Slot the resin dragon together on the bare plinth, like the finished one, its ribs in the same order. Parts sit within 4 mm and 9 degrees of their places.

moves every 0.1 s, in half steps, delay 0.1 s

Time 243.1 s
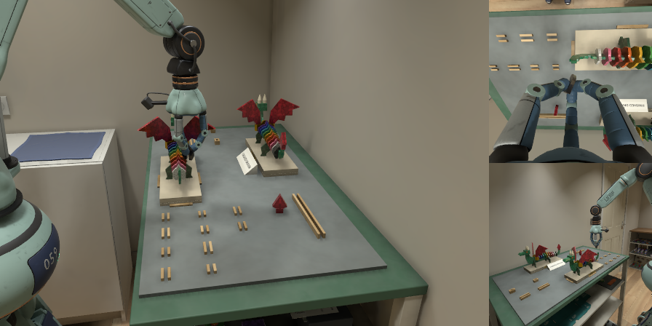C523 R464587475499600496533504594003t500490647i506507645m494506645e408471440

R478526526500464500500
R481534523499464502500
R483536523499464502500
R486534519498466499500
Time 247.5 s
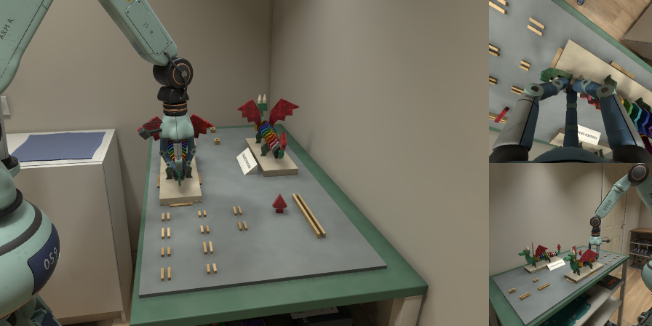C523 R456605484500600498482502598007t500486648i507507645m492507645e413477449

Ri507502502m494502501
Ri507502502m494502502
R500494500i506503502m495502502
R500480500m496502502
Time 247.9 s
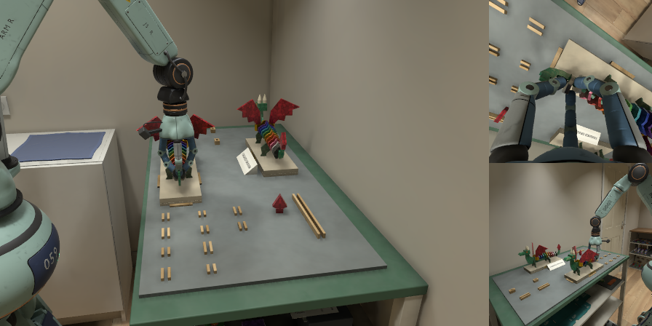C523 R456605484500600497482502598017t500483646i515508646m486508646e413477449

R500466500i499500500m499501500
R500456497m501500499
R498456499t500501500m502499499
R500466500
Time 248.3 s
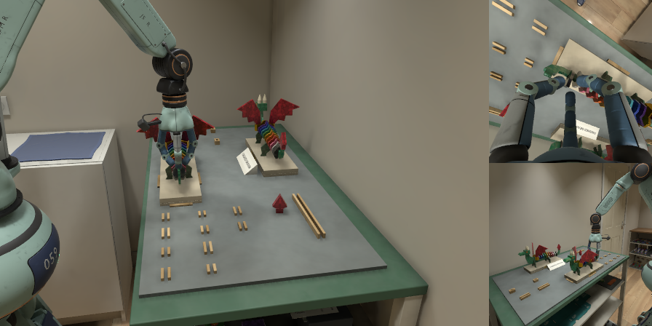C523 R456599484500600498482502598022t500481647i517509647m483509647e410474446

R502480501i499500500
hold
hold
R500500500
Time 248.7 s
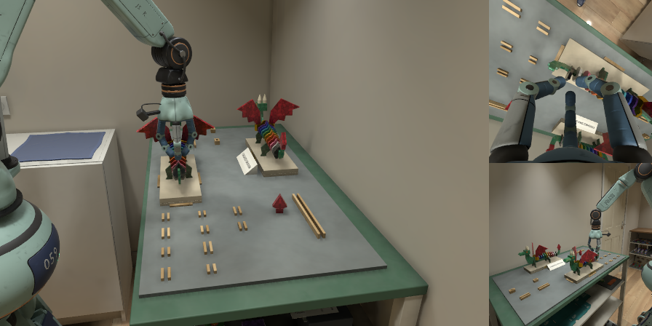C523 R456594484500600498482502598020t500483647i515509647m484509646e408472444

hold
Rt500488500i510506500m490506500
Rt500476500i520512500m480512500
Rt500467500i529517500m471517500
Rt500463500i533519500m467519500
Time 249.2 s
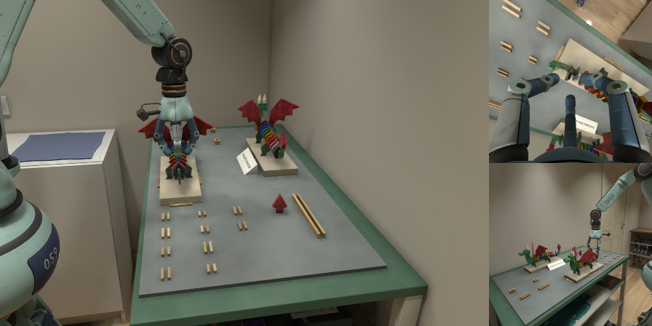C523 R456594484500600498482502598049t500466647i527516647m472516647e408472444

Rt500462500i535520500m466520500
Rt500470499i529516499m471517499
Rt500483499m482510499
Rt500493499
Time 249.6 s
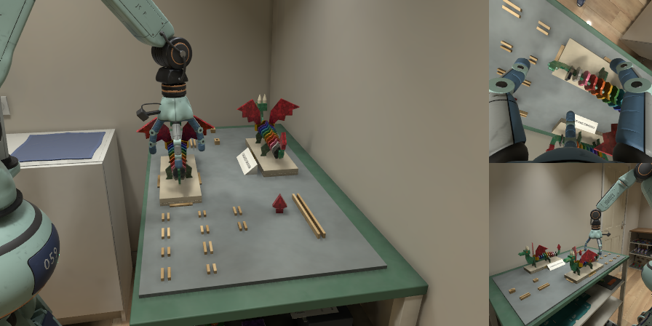C523 R456594484500600498482502598140t500422647i567539648m433539647e408472444

hold
hold
hold
R502500507500506500500t500505501i497499501m503499501
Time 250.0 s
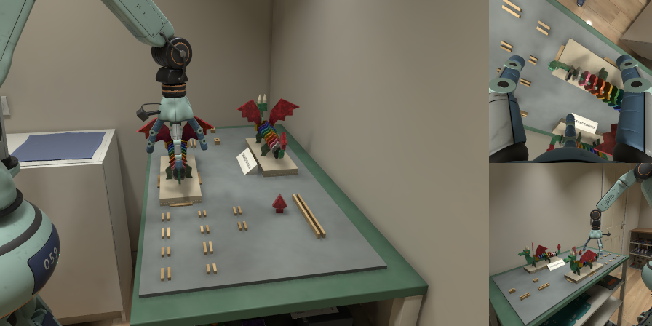C523 R456594484500600498482502598142t500418646i571541647m429541647e408472444

R507498515502512501500t500509502i491495503m509495503
R509498524503520502500t500502501i497499501m503499501
R512498531504526501500t500505501i492496502m508496502
R514498535504530501500t500499500i501500500m499500500
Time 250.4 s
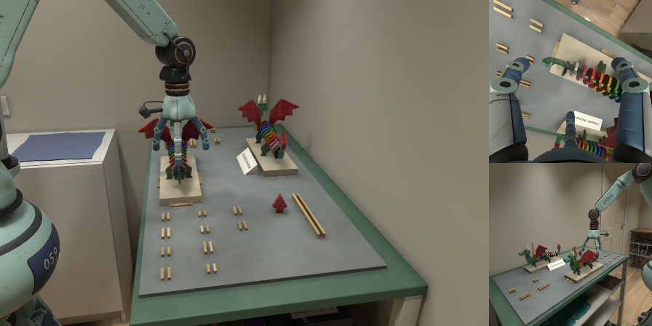C523 R458594488499600499494501600137t500423648i566538648m434538649e409473446

R515498536504530501500t500505501i494496502m506496502
R515498536504530501500t500497499i503502498m497502498
R513496537504532501500t500502500i498499500m502499500
R512498534504530501500t500496498i504503497m496503497
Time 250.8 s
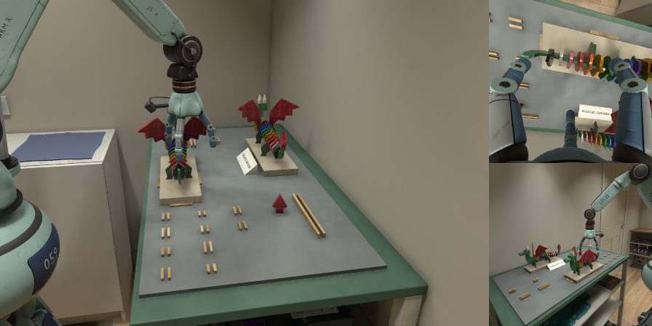C523 R461593496498600502517498598132t500425648i564537649m436537649e411476449

R513500529506524499500i503502498m497502498
R509504519504516501500
R503508510503508500500
R502508504500504500500
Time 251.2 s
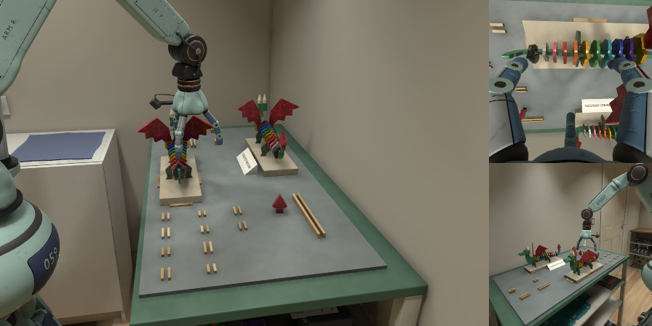C523 R463593501499600505533495594139t500422647i567539647m433539647e413478452

hold
hold
hold
hold
R497506500497500498500
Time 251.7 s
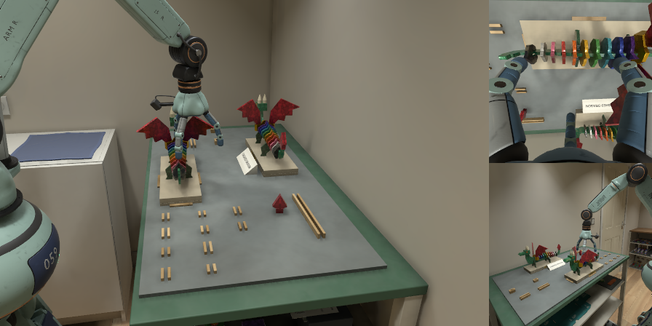C523 R464594502499600505534496594139t500422646i567539647m433539647e414478452

R496512499492500497500
R496516499490500497500
R499516502491500498500
R500514500502500501500
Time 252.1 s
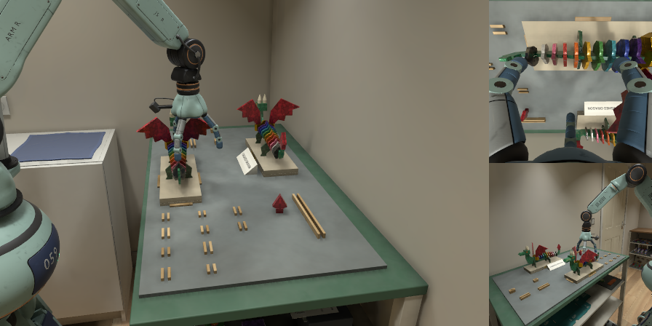C523 R463596502500600500534500594140t500422646i568540646m433539647e414479454

R500518497510500503500
R501520496518500503500i498498502
R501522496519500501500i497498502
R501520496516500502500t500502501i497497502
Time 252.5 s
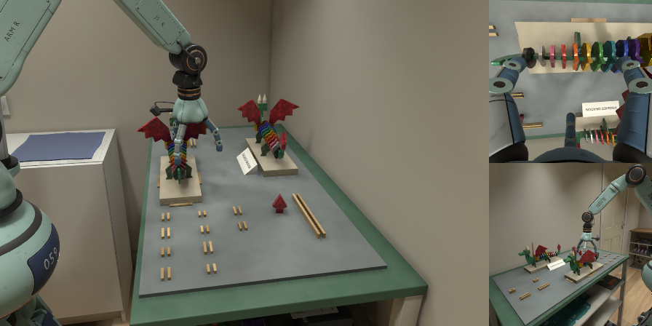C523 R463598501497599510534491594142t500421646i569541646m433539647e415479452

R500516497512500501500i496496502
Rt500502501i496496502
R500510500t500502501i495495503
hold
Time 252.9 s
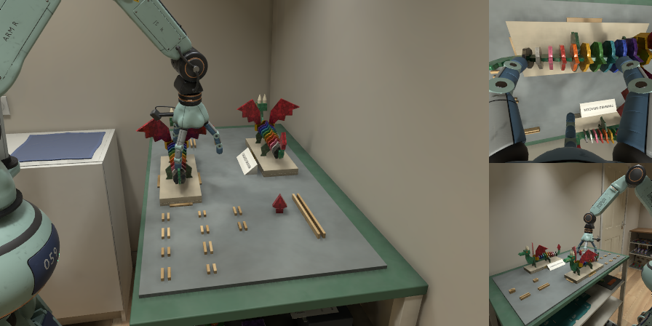C523 R463600501495598518534485593142t500422647i569541646m433539647e416479450

Ri494495503
Ri494494503
hold
Ri493494502
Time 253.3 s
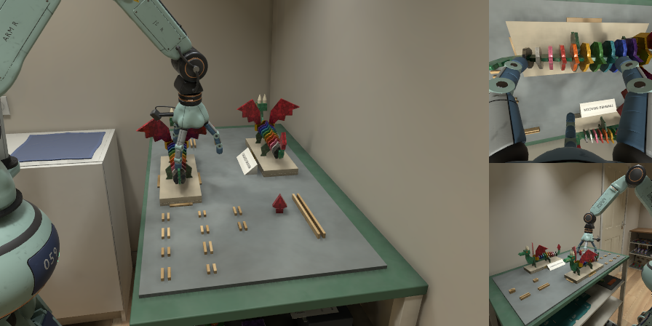C523 R463600501495598518534485593141t500422647i569540646m433539647e416479450

hold
Ri493494502
R500502500
R499494502
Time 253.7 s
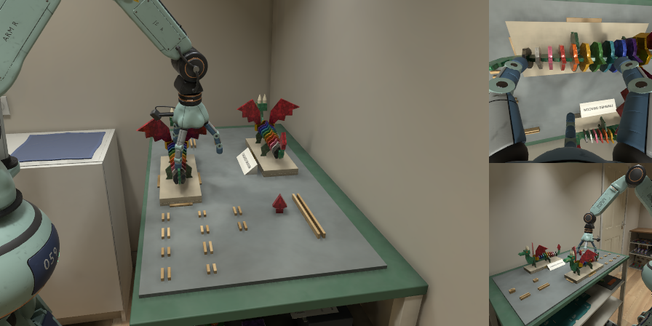C523 R463600501495598518534485593140t500422647i568539646m433539647e416479450

R499490502t500501500i494495503
R500486500501500498500t500505500i492495501m505497500
R501482498501500498500t500511499i491495499m510494500
R504484498i493497498m510494500
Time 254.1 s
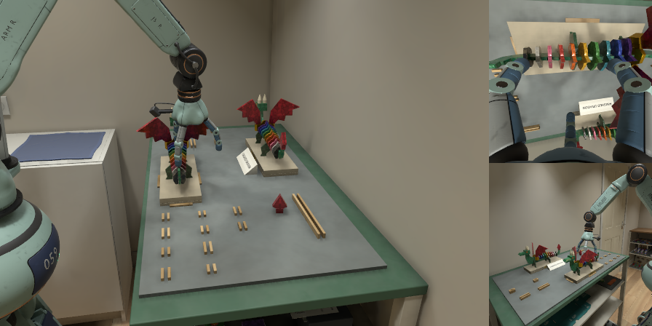C523 R463597501496598518534484593128t500426647i560533648m436537647e415478449

R512494494498498499500t500508500i493497499m509494500
R524502488498496499500t500506500i491495500m510494500
R533508482497494500500t500506500i490495500m510494500
R538510478496494499500t500507500i490495500m510494500
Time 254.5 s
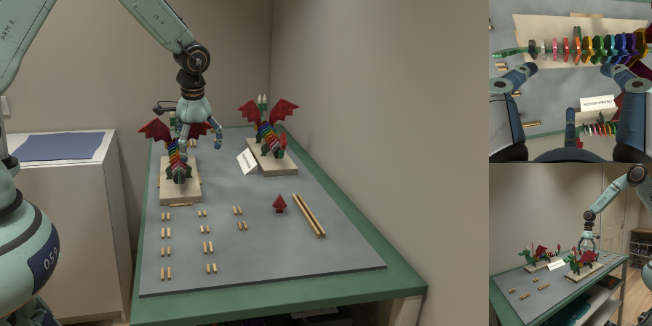C523 R466596499496598517532485594103t500438647i550528647m449530647e415478449

R541512478497492498500t500508500i490495500m510494500
R544512478497492498500t500508500i490494500m510494500
R546512474496492499500t500508500i490494500m510494500
R546512474496494499500t500508500i489494500m510494500
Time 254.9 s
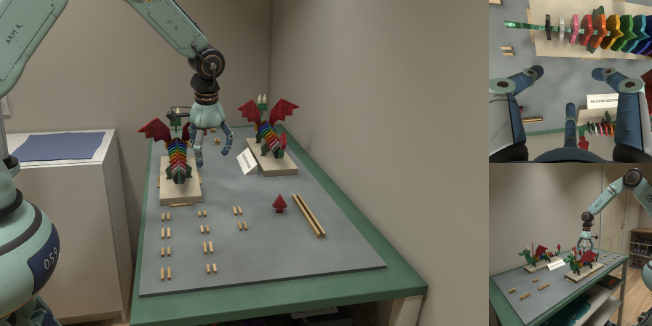C523 R476598494496599514526487596079t500447647i538522647m460523647e421481449

R545512476496494499500t500510500i489494500m511494500
R545512476497492498500t500512500i490494500m511494500
R545512476497492498500t500512500i495497500m505497500
R546512474495492496500t500512500i496498500m505497500
